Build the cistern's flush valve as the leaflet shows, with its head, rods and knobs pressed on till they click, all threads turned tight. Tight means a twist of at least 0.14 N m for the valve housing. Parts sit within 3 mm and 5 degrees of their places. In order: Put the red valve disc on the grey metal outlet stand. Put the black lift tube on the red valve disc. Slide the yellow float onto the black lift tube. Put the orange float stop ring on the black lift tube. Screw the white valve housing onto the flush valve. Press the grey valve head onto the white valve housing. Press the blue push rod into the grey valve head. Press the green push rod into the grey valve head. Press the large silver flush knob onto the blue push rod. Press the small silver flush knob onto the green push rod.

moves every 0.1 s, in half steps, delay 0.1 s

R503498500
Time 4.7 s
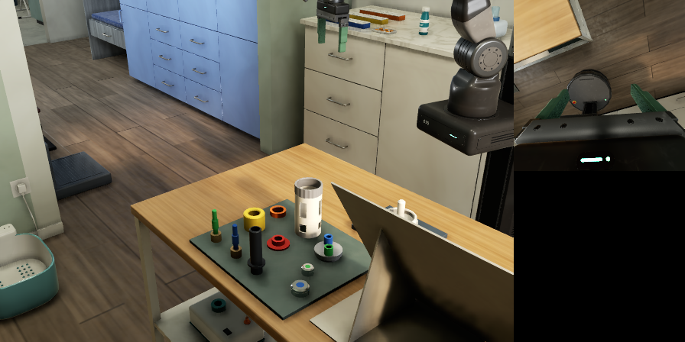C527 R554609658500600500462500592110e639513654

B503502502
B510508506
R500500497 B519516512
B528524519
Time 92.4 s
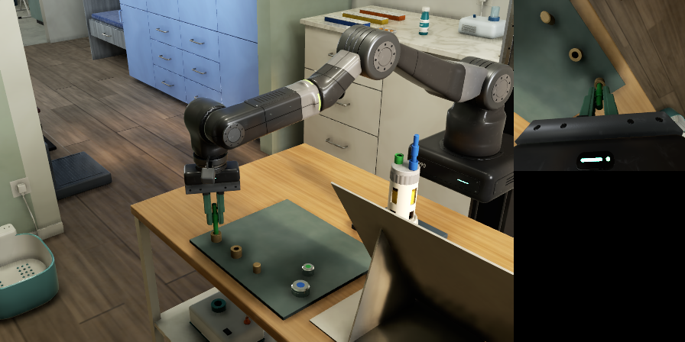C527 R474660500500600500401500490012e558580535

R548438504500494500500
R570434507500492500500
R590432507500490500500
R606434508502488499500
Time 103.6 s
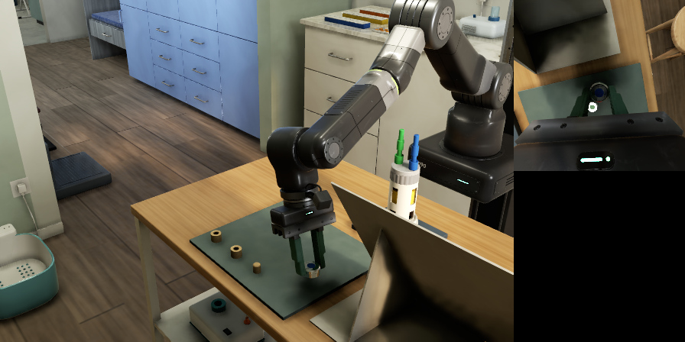C527 R522661460513596475412499452033e580562522

R563402548
R567398550
R568396551
R568396551
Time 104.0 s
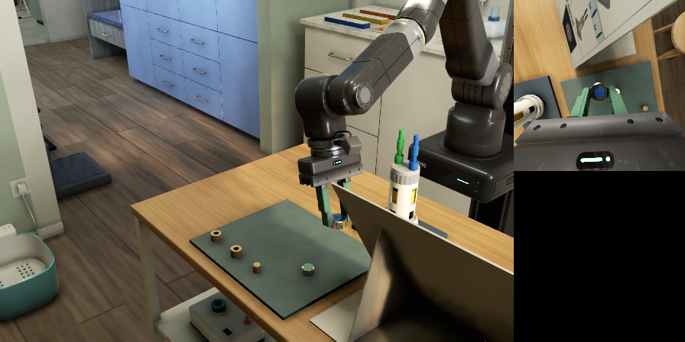C527 R536641470513596475412499452033e591541533

R568396551
R568400551
R568408551
R568418551502500499500
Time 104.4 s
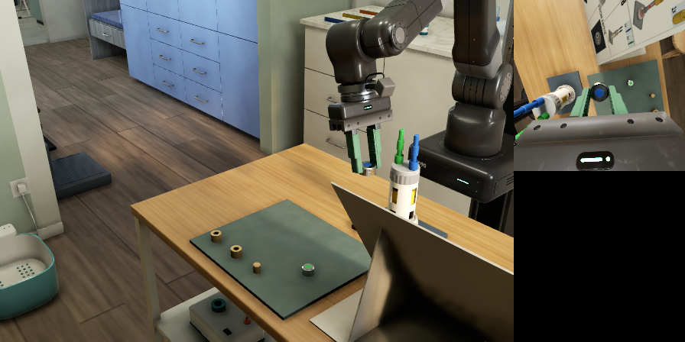C527 R550619481513596475412499452033e606525548

R568432551
R568450551
R564472549
R560488547
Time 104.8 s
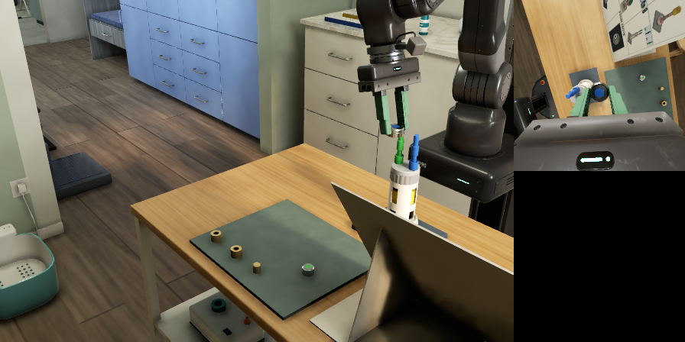C527 R564607492513596475412499452033e620515562

R553502540
R544510532
R532516523
R519516516
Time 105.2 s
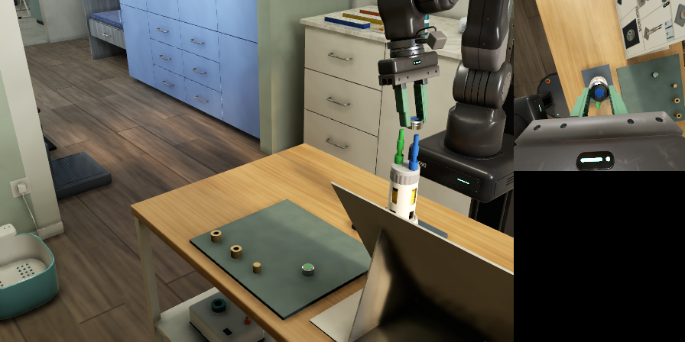C527 R575608500513596475412500452033e628512571

R509510508
hold
hold
R500500500
R500504500
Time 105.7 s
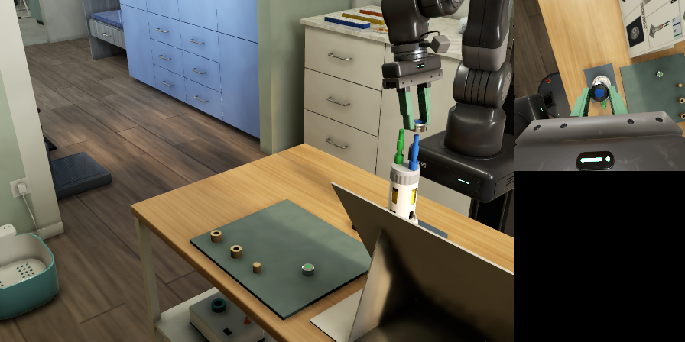C527 R577610501513596476412500452033e629511572

R500510500
R501512502
R501514502
R501516502
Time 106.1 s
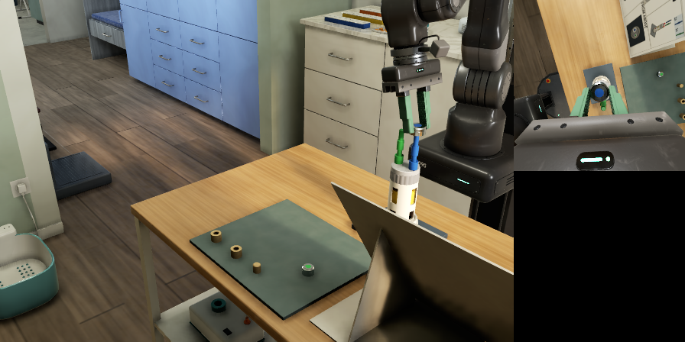C527 R576612501513596476412500452033e629512572

R501518502
R500518500
R500516500
R502516499
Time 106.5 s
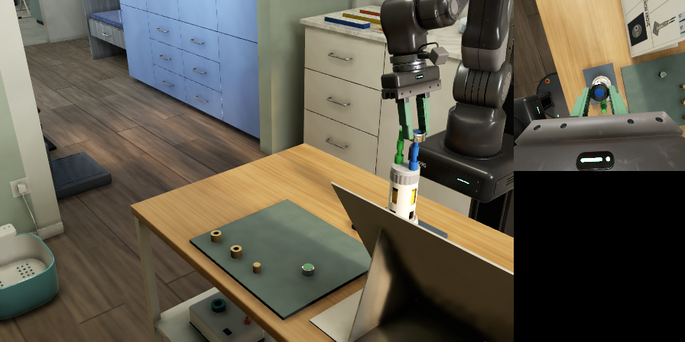C527 R576615501513596475412500452033e628512570

hold
hold
R500512500
R500506500
R500500500
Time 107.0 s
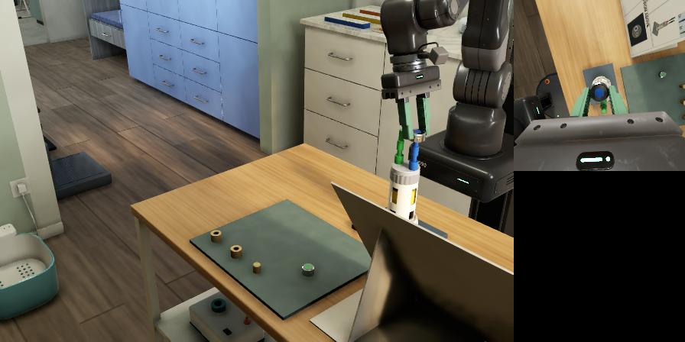C527 R577615501513596475412500452033e628512570

R500496500
R500494500
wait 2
R501496502500500500517
R501498502
hold
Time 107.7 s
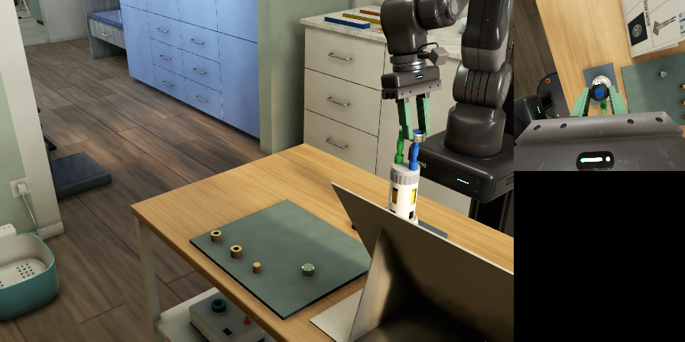C527 R576615501513596476412500452033e628512570

hold
hold
hold
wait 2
R501492502
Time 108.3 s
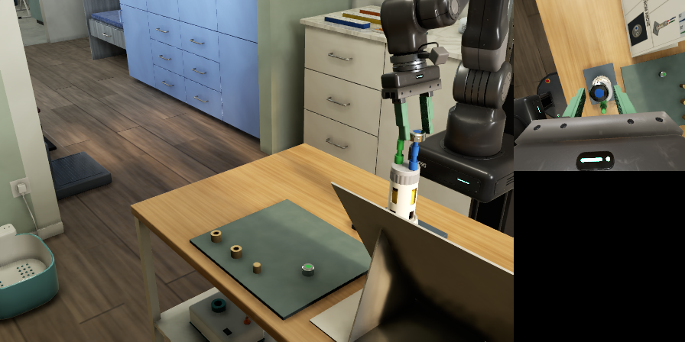C527 R577615501513596476412500452050e628512570

R498482501
R493470498
R485466494
R472474486501500502500
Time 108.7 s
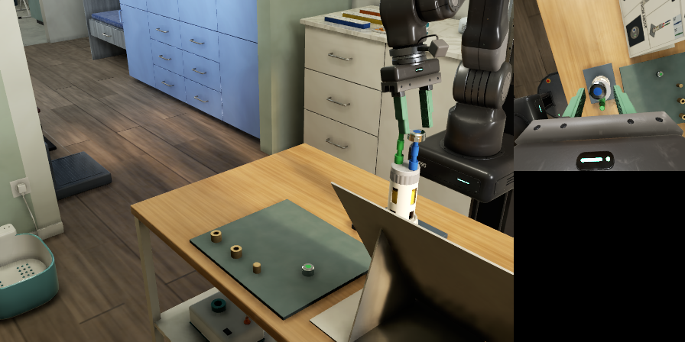C527 R576610500513596476412500452050e628512571

R460486480504500502500
R448496471
R442504469504500502494
R436520465
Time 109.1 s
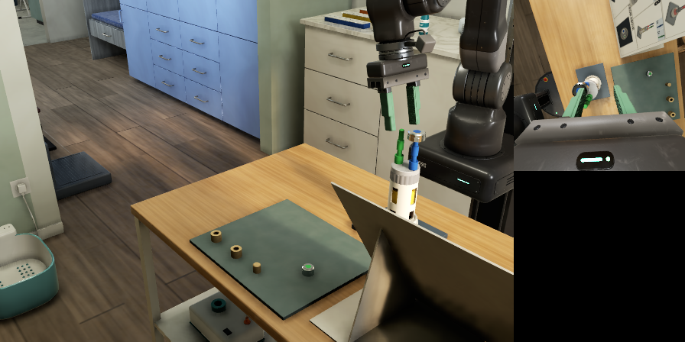C527 R566608495512597478412500452050e624513566

R432538463502500503500
R430558463504500502500
R432572463504500502500
R432586463502500503500
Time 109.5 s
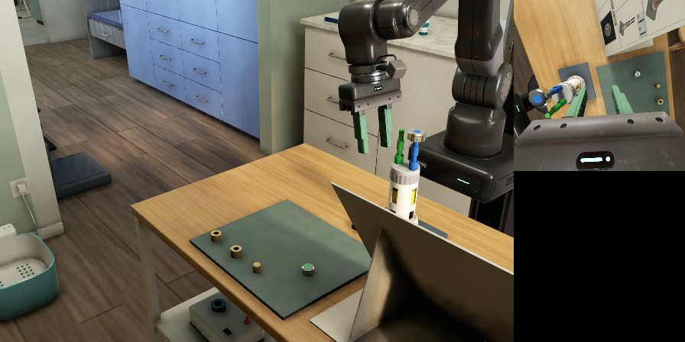C527 R551617487511598481412501452044e612520554

R432594463504500505500
R431600464
R432600463502500503500
R435596466502500503500
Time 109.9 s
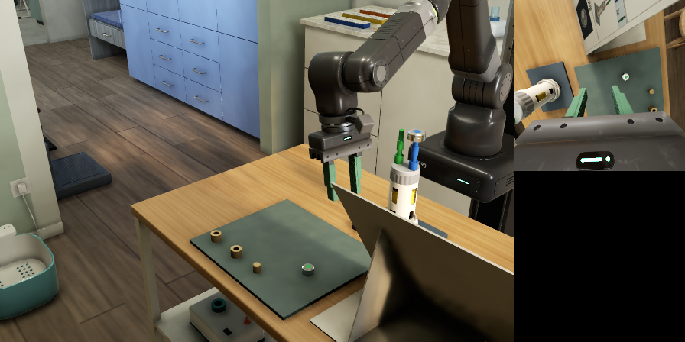C527 R537638478510598484412501452044e598533539

R440590467504500505500
R447580472
R456566478502502503500
R469544486
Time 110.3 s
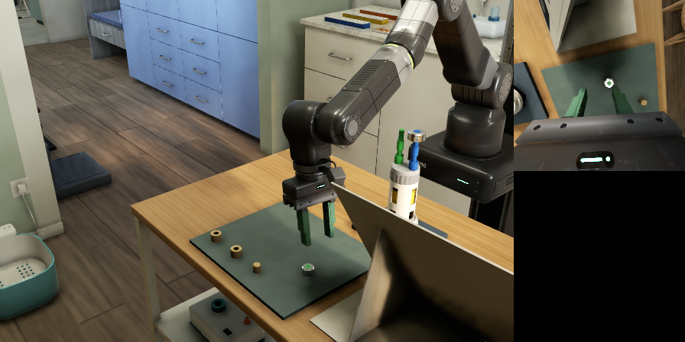C527 R524657471508599487412501452044e586550528

R482526489
R492510496
hold
R501498502
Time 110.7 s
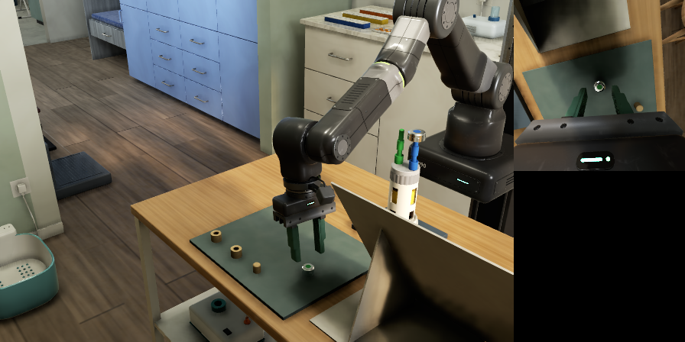C527 R521662469507599487412500452044e582557524

hold
hold
R501504502
R501510502
R500518500
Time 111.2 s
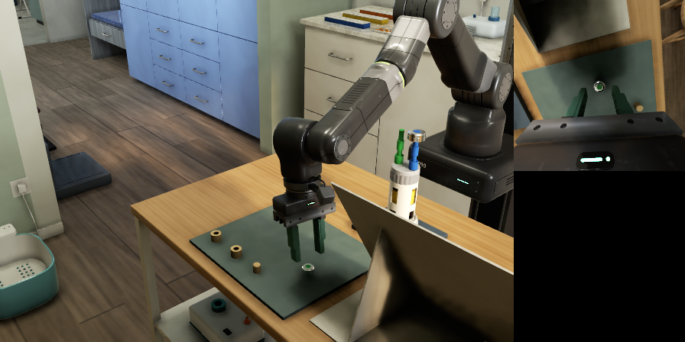C527 R521663469507599487412500452044e582557524

R500526500
R501530502
R501528502
R501520502
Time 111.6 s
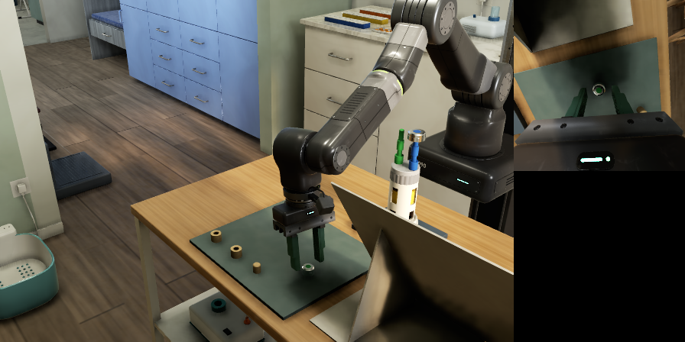C527 R521668469507599487412500452044e580560523

R501514502
hold
R501502502
R501500502500500500469
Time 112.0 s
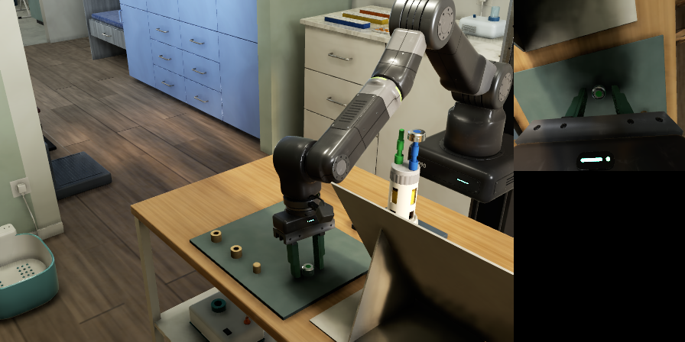C527 R521671469507599487412500452044e580562522

hold
hold
hold
hold
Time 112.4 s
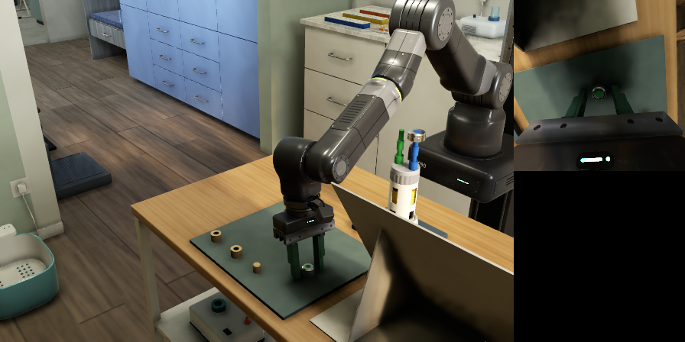C527 R521672469507599487412500452044e580562522

hold
hold
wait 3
R501488502
R501476502
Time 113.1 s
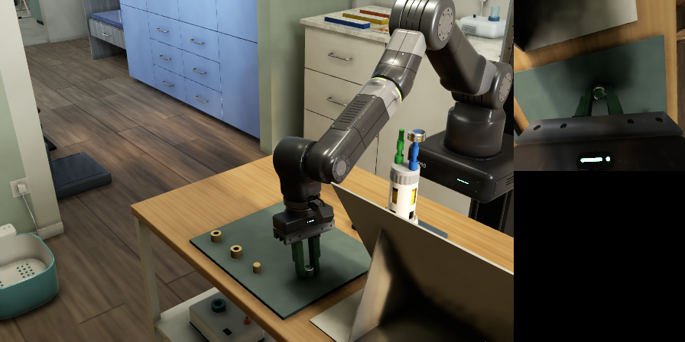C527 R521672469507599487412500452023e580562522

R501456502
R501440502
R501422502
R502412503
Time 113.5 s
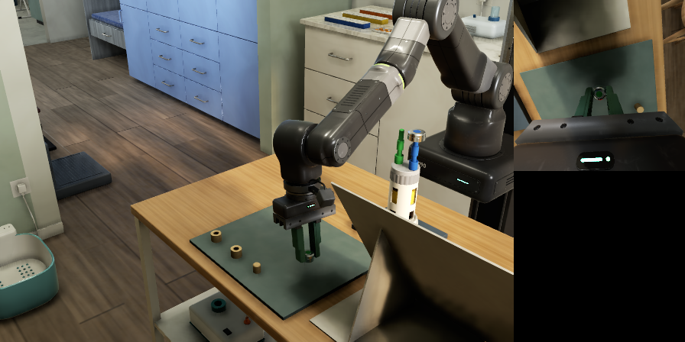C527 R521661469507599487412500452023e581558524

R512402509
R523398518
R540396530
R553396540
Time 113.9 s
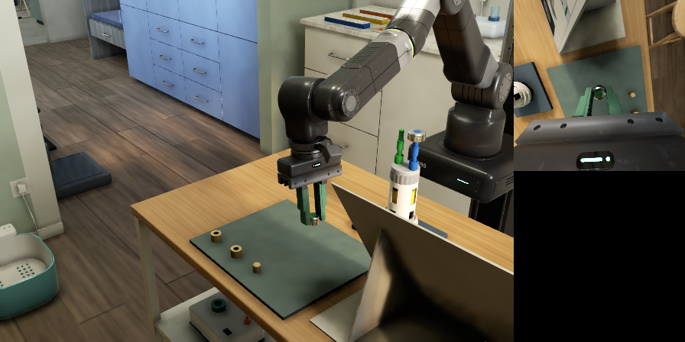C527 R524641472507599487412500452023e587547530

R566398551
R574404559
R580416563
R584428565
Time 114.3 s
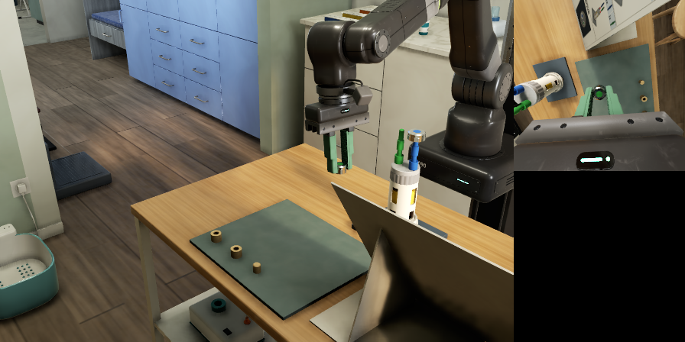C527 R538620483507599486412500453023e600530543

R586448565
R585466566
R580484563
R576494558
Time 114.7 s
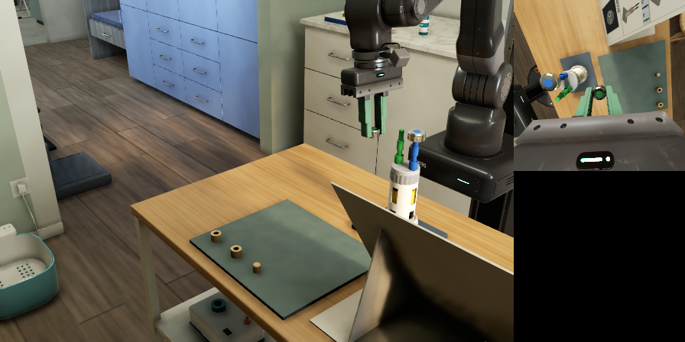C527 R556610497507599486412500453023e616518558

R568500551
R555500544
R538498531
R524498519
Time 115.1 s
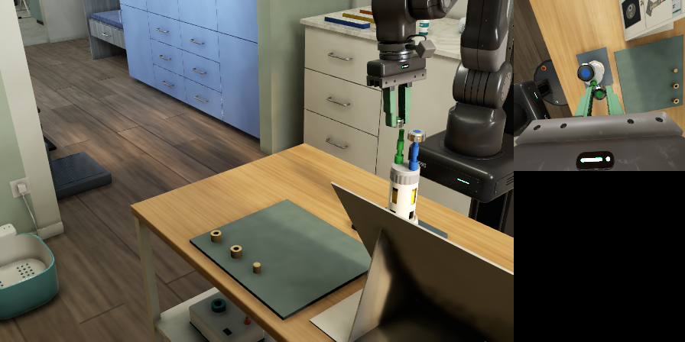C527 R569610507507599487412500453023e626512569

R512500509
hold
hold
hold
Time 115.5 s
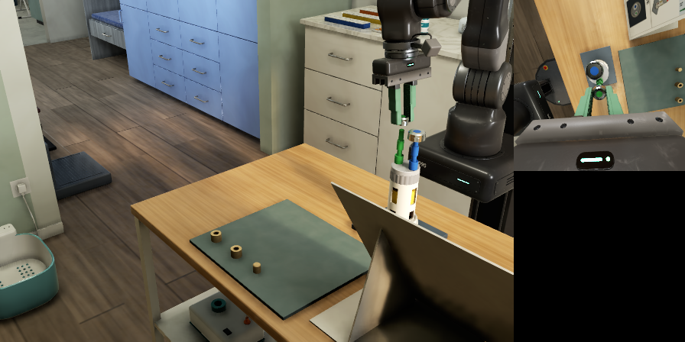C527 R571610508507599487412500452023e629512572

R501502502
R501504502
R501508502
R501512502
R501516502
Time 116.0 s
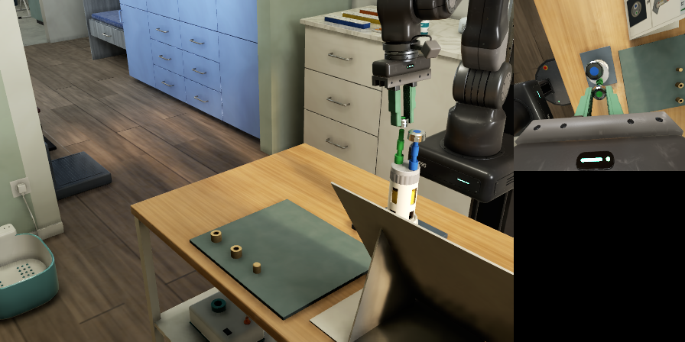C527 R571611508507599487412500452023e628512572

R501516502
R501518502
R501518502
R500516500
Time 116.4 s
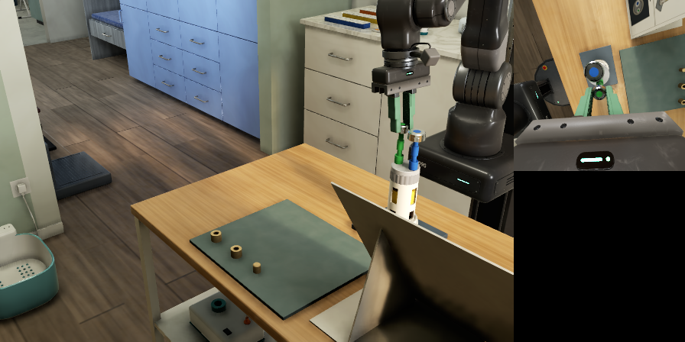C527 R571615508507599487412500452023e627512570

R500516500
hold
hold
R501512502
R501506502
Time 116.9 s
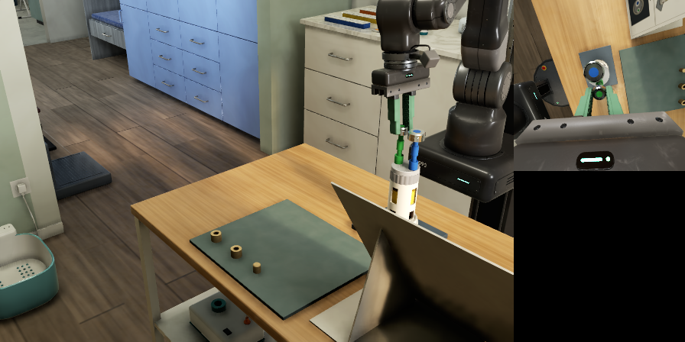C527 R571615508507599487412500452023e627512570

R501500502
R501496502
R501494502
hold
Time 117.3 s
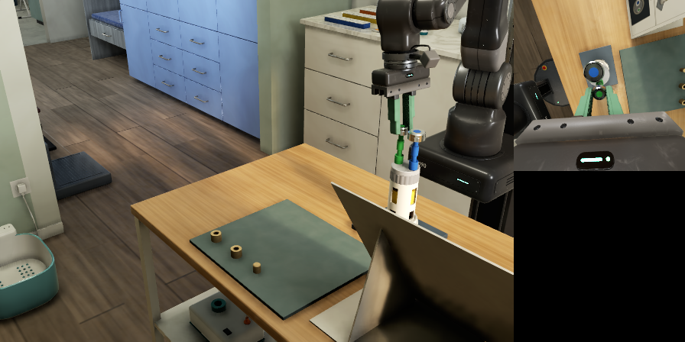C527 R571615508507599487412500452023e627512570

hold
R501496502500500500517
R501498502
hold
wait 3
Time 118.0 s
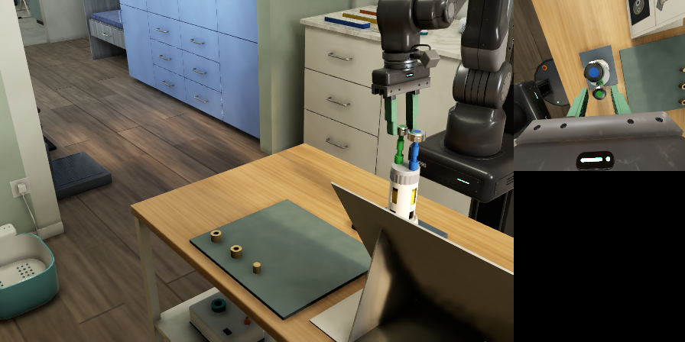C527 R571615508507599487412500452040e627512570

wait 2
R500492500
R501480502
R500462503
R499448506
R496440515501504502500
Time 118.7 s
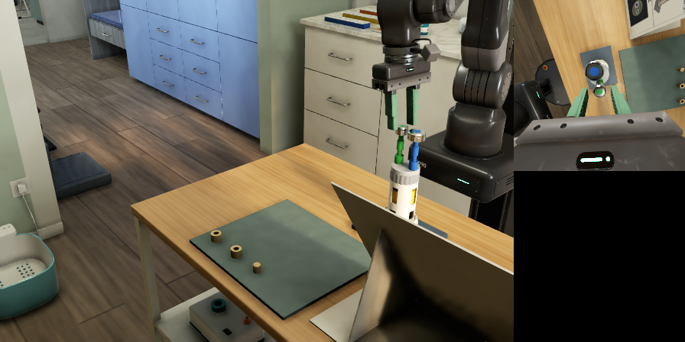C527 R571611508507599487412500452040e628512572

R493440528505506504540
R490446540508510504500
R486458548508512504500
R482474553510514503500
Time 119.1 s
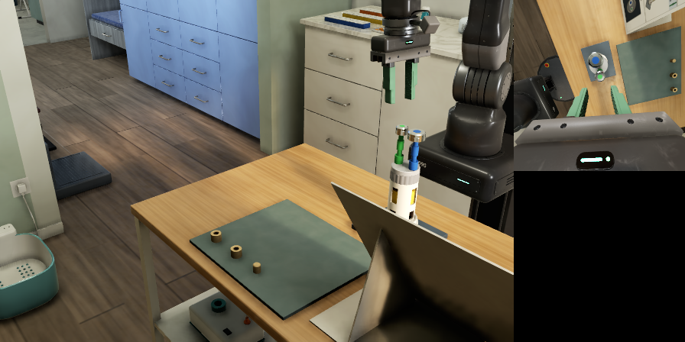C527 R569599514505599490410500456040e632510578

R484488555511516504500
R484498552511514504500
R486500545510512503500
R491500532507508502500
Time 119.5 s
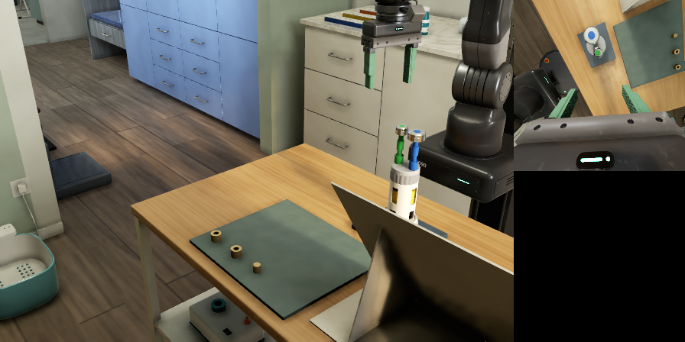C527 R566595525501600496406500466080e635510582

R494500522504506502500
hold
hold
hold
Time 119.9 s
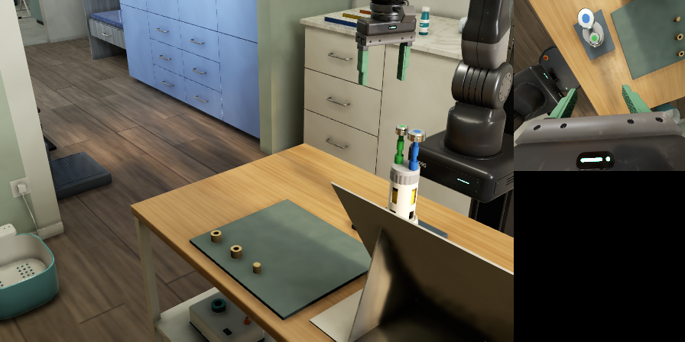C527 R564595530500600500404500471080e635510583

hold
R501498502
hold
hold
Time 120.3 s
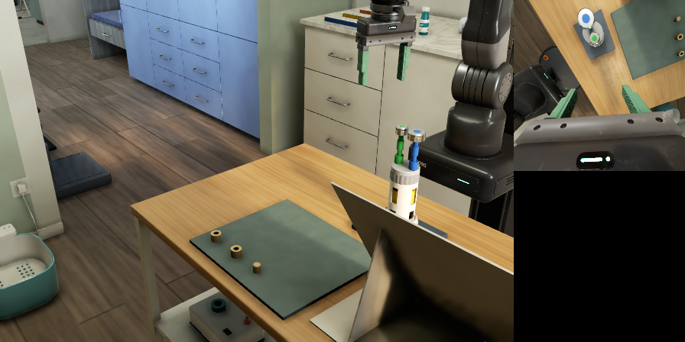C527 R564595530500600500404500471080e635510583

hold
hold
hold
hold
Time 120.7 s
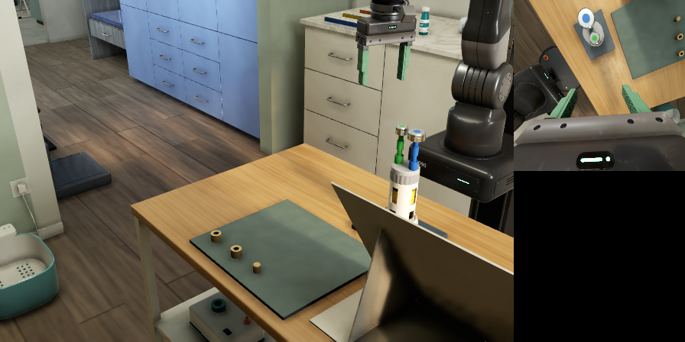C527 R564595530500600500404500471080e635510583

done
